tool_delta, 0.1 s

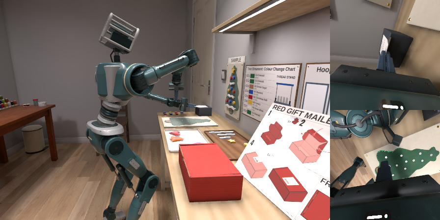R 85 227 1421, 1 98 17, 100 0 -6, 0. L 251 317 1568, 97 18 13, -18 98 -4, 0. Base. Camera 398, 0 22 98, 100 1 0

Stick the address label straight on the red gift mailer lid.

R500500500 L500499490499500499499 B500500500
